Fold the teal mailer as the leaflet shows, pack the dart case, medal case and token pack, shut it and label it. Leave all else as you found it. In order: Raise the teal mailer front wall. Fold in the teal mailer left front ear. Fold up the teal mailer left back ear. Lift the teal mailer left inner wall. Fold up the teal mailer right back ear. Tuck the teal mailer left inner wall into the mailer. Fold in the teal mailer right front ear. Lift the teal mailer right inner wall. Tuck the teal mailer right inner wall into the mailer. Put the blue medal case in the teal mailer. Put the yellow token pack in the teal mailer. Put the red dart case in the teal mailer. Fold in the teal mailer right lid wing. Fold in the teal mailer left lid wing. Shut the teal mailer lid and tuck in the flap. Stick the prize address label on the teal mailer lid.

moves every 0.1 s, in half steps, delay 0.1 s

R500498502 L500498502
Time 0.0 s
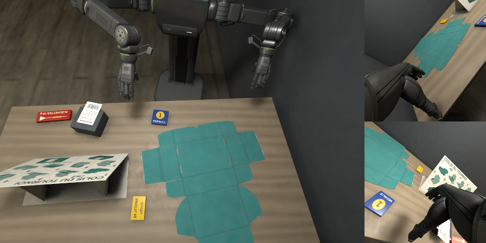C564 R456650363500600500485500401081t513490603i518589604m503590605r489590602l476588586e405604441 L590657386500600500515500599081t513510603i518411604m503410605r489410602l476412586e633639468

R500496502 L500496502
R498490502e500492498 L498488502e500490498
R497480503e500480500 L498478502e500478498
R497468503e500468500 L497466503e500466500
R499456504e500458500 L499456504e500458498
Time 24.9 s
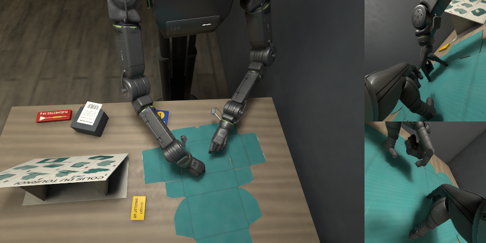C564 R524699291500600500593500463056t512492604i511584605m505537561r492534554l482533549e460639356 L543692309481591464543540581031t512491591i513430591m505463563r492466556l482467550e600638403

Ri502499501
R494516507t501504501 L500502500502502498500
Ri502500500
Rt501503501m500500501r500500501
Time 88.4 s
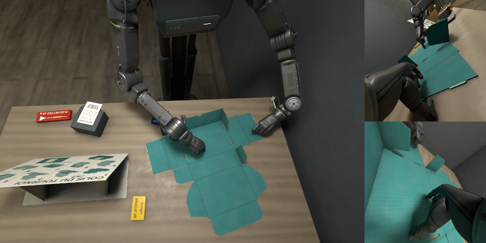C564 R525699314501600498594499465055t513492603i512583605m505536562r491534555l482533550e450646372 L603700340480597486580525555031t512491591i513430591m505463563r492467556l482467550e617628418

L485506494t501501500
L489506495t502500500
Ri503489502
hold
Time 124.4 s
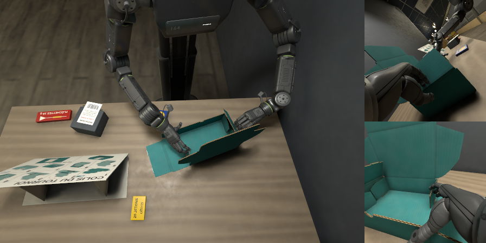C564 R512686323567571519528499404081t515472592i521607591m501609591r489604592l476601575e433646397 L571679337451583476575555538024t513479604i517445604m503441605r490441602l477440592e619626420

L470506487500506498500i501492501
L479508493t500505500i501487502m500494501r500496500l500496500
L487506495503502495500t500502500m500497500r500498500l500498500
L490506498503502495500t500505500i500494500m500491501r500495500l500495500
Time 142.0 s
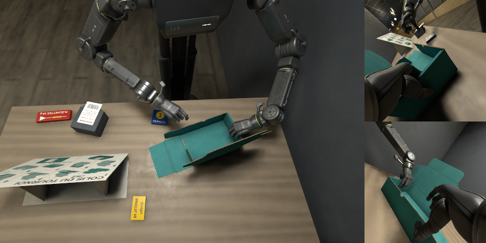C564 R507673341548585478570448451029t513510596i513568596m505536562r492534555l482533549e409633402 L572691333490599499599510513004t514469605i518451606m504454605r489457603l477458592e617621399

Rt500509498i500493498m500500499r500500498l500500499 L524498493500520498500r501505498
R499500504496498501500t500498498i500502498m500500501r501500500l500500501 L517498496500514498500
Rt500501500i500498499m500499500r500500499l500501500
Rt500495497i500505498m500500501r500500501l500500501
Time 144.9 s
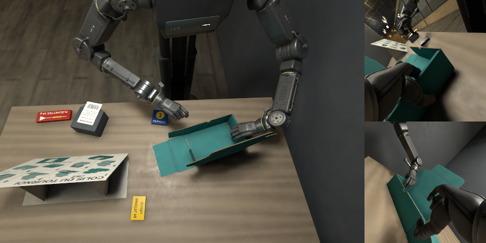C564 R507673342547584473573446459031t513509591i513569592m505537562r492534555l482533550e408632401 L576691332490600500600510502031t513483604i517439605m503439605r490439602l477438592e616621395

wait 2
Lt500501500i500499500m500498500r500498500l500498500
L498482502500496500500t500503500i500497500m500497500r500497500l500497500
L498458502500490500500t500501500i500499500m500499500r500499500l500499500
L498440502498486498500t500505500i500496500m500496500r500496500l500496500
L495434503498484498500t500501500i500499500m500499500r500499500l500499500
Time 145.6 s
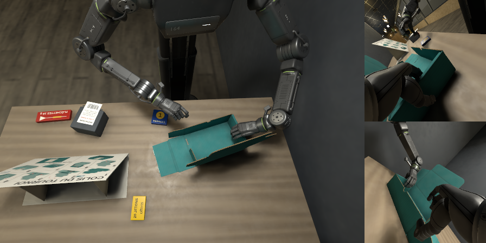C564 R507673342547584473573446459031t513509591i513569592m505537562r492534555l482533550e408632401 L576687332490600500599510505034t513484604i517438605m503437605r490437602l477435592e619619398

L489438502500482498500t500506500i500494500m500494500r500494500l500495500
R498498502 L482448500500480498500t500501500i500499500m500499500r500499500l500499500
L474460498500480498500t500506500i500494500m500494500r500494500l500494500
L466470498501478496500t500501500i500499500m501500500r500499500l500498500
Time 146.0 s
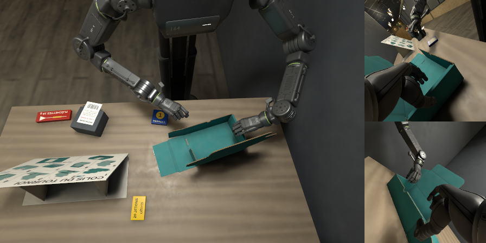C564 R507673342547584473573446459031t513509591i513569592m505537562r492534555l482533550e408632401 L574677332493600499598508516042t513488605i517434605m503433605r490433602l477431592e623615401

L462480497503478497500t500506500i500494500m500494500r500494500l500495499
L455486498501476494500t500501500i500499500m500499500r500499500l500499500
L451490497501476496500t500506500i500494500m500494500r500494500l500495499
L449492499501476494500t500501500i500499500m500499500r500499500l500498500
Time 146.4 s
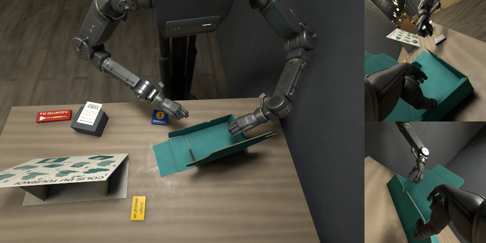C564 R507673342547584473573446459031t513509591i513569592m505537562r492534555l482533550e408632401 L567674331496600499595504529050t513492605i517429605m503429605r490429602l477427592e623615400

L451494497501476496500t500506500i500494500m500494500r500494500l500495499
L453498498501478494500t500502500i500499500m500499500r500499500l500501500e491506486
L457512498501480496500t500507500i500494500m500494500r500494500l500496498
L462528497501484496500t500506500i500494500m500494500r500495500l500495498
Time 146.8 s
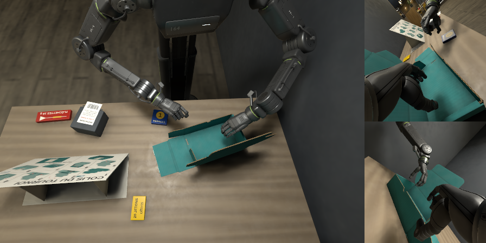C564 R507673342547584473573446459031t513509591i513569592m505537562r492534555l482533550e408632401 L559673330499600500590501543059t512496605i518425605m503425605r489424603l477425592e621616398

L471560500500488498500i500495500l500494498
L484592500l499495498
L493610503
L500610502
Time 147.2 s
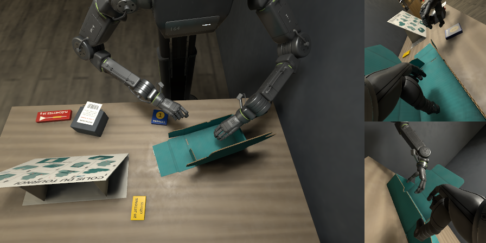C564 R507673342547584473573446459031t513509591i513569592m505537562r492534555l482533550e408632401 L555685329500600501587500549070t512502605i518420605m503419605r489420603l477419590e616623397

L500592502
L499568504
L500540502
hold
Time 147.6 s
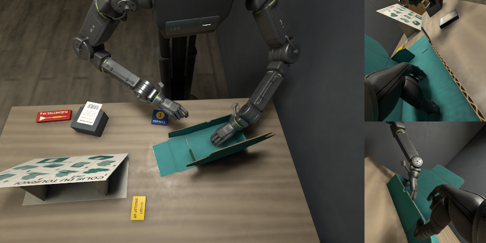C564 R507673342547584473573446459031t513509591i513569592m505537562r492534555l482533550e408631401 L554698329499600500587501549070t512503604i518420605m504421604r489420603l477419589e612627397

hold
hold
Li501499500m500498502
Lt501498500m500497502
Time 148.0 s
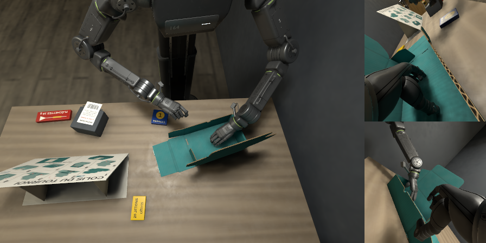C564 R507673343547584473573446459031t513509591i513569592m505537562r492534555l482533550e408632401 L554698329500600499587501549070t512503604i517420605m503421604r489420603l477419589e611627397

hold
R503500495 Li501498500m500496502
hold
hold
Lt501497501i500499500m499496502
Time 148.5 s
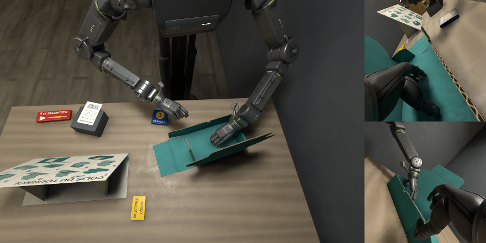C564 R507673342547584473573446459031t513509591i513569592m505537562r492534555l482533550e408632401 L554698329500600499587501549071t512503604i518418605m504421605r489420603l477419589e611627397

Lm499495503
hold
Li500501500m499494503
Re508504510 Lt502496501
Re517510524
Re526516539 Lm499493502
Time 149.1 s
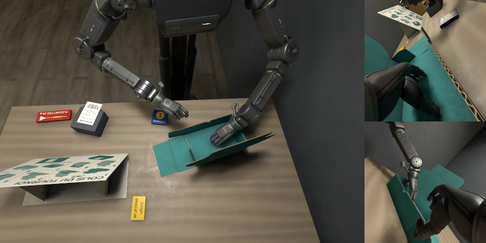C564 R507673342547584473573446459031t513509591i513569592m505537562r492534555l482533550e409632402 L554698329499600498587502549070t512503604i518420605m504421605r489420603l477419589e612627397

Re534522549
Re544526557
Re543522553 Lm499492502
Lt502496501
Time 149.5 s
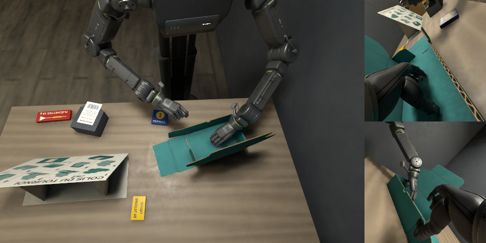C564 R507673343547584473573446459031t513509591i513569592m505537562r492534555l482533550e416636411 L554698329499600498587502549070t512502605i518420605m503420605r489420603l477419589e612627397

hold
Lm499492501
hold
hold
R500504463500484500500e472494426 Lt502497500m499491501
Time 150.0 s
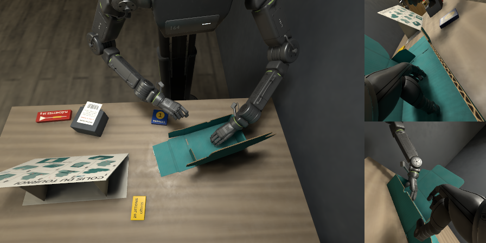C564 R507673342547584473573446459031t513509591i513569592m505537562r492534555l482533550e417637413 L554698329499600498587501549070t512502605i518420605m503420605r489420603l477419589e612627397

R497510434500472500500e455482365
R490530428502472500500e461482366 L502526502
R487550448502482500500 Lt503498500
R490562473502490500500
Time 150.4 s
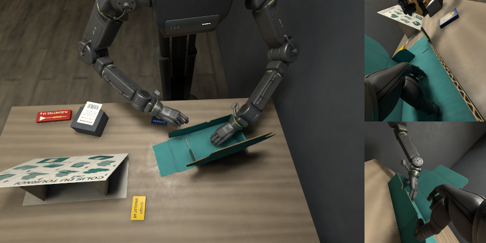C564 R506677333550584480578446470031t513509591i513569592m505537562r492534555l482533550e412635394 L554698329499600498587501549070t513502604i518420605m504420605r489420603l477419589e612627397

R492562480500494500500
R497542460498492498500 Lt502496501m499490501
R505520435498488498500 Lm499490501
R522502423499484496500
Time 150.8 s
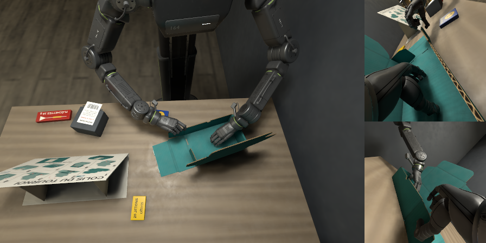C564 R505685328552583482579445474031t513509591i513569592m505537562r492534555l482533550e418639391 L555698329499600498587501549070t512502604i518420605m503420605r489420603l477419589e612627397

R542496425500484498500
R561496440500482498500t499500500
R575498460498480498500
R584498484498476498500t498500500
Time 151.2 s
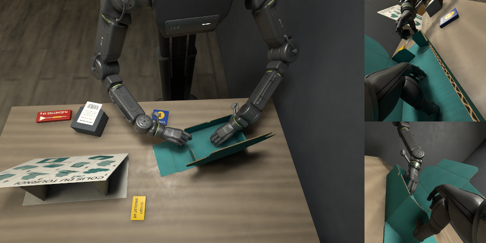C564 R514685317556582488580443483032t514509591i513569592m505537562r492534555l482533550e428642379 L555698329499600498587501549070t512502604i518420605m504420605r489420603l477419589e612627397

R585500507500474500500 Lt503497501
R577500530500474500500 Lm498490501
R567502548500474500500e529504480
R551502565500474500500t500501500e513502495
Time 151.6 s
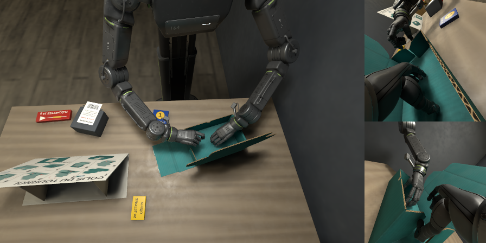C564 R529685323557582498582443497032t512509591i513569592m505537562r492534555l482533550e436644373 L555698329500600499587501548070t513502605i518420605m504420605r489420603l477419589e612627397

R535502570500476500500 Lm498489501
R519502552502484500500
R508502527
hold
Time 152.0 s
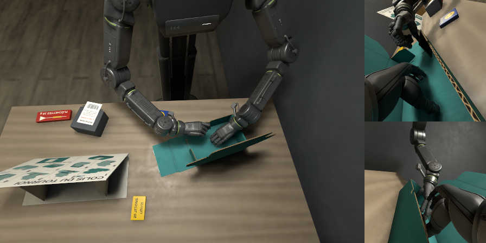C564 R533685331557582503582443505031t511509591i513569592m505537562r492534555l482533550e437644374 L555698329500600499587501548070t513502605i518420605m504420605r489420603l477419589e612627397

Lm498489501
hold
R500502498500500500500t501500499
hold
R499502494t502500499 Lt503498500
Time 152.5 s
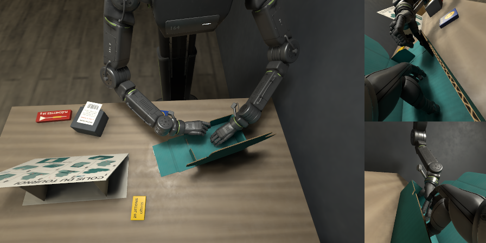C564 R533685331557582503582443505031t512510591i513569592m505537562r492534555l482533550e437644374 L555698329500600499587501548070t513502605i518420605m504420605r489420603l477419589e612627397

R493500470500506500500
R484498443500512500500 Lm497488501
R470492432500516500500
R461480436500516500500t501499500
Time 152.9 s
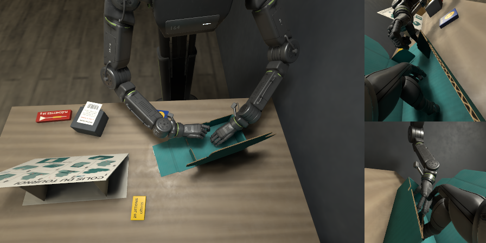C564 R531684324557582500582443501030t513510591i513569592m505537562r492534555l482533550e437643372 L555698329499600498588501548070t513502604i518420605m503419605r489420603l477419589e612627397

R463454455500512502500t500499500
R469432466501508504500
R456444457501506513500
R436474440503508521500
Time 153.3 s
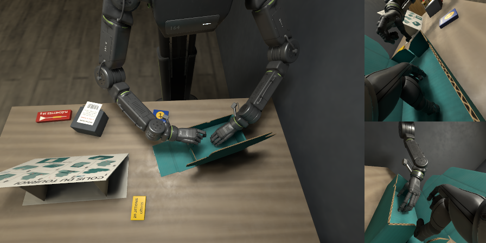C564 R524675317555584497584445495031t513509591i513569592m505537562r492534555l482533550e431640369 L555698329499600498588501548070t512502604i518420605m503419605r489420603l477419589e612627397

R417500425504510528500 Lt503499501
R409514422504512530500
R407524430502510529500
R407534442502510527500
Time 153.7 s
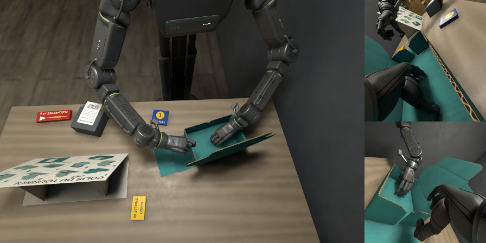C564 R508676305540592495591460489031t513509591i513569592m505537562r492534555l482533550e425634363 L554698329499600498588501548070t512502605i518420605m503420605r489420603l477419589e612627397

R406550462503508521500e471478491 Lm498487501
R404564480502506517500
R405574495503504515500
R411574502501504513500
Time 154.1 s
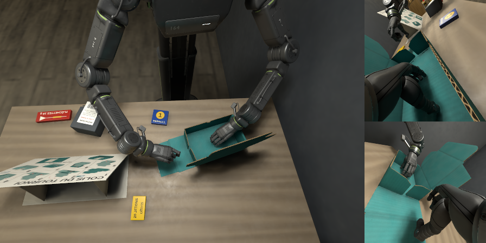C564 R492686300529596495594470485031t513509591i513569592m505537562r492534555l482533550e420631363 L555698329499600498588501548070t513502605i518420605m503420605r489420603l477419589e612627397

R438554502
R469528501 Lm498486500
Lt503499500
R498502498502500502500
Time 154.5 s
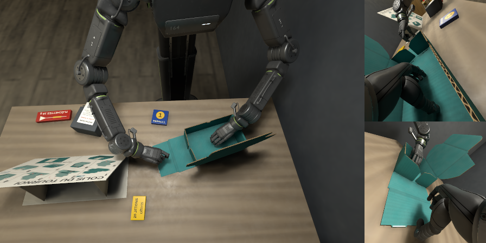C564 R483693301526596495595474484031t513509591i513569592m505537562r492534555l482533550e419631365 L555698329499600498588501548070t513502605i518420605m503420605r489420603l477419589e612627397

hold
hold
R498524498 Lm497486500
R496544499
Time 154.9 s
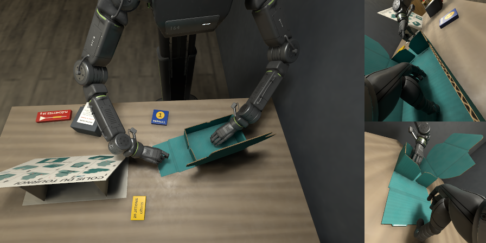C564 R483695301525597496595474484031t513509591i513569592m505537562r492534555l482533550e419631365 L555698329499600498588502548070t512502604i518420605m503420605r489420603l477419589e612627397

R496550499
R500540498
R500524498 Lm497485500
R502512498
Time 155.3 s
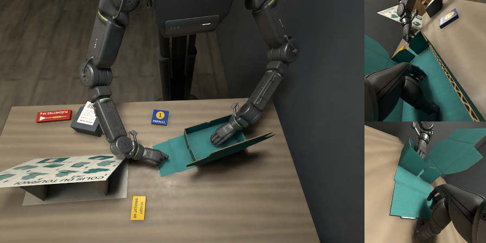C564 R483700301525597496595474484031t513509591i513569592m505537562r492534555l482533550e423634365 L555698329499600498588502548070t512502604i518420605m503420605r489420603l477419589e612627397

R506506501 Lt503500500
R514506501500500500500 Lm498485499
R519504504
R521504505
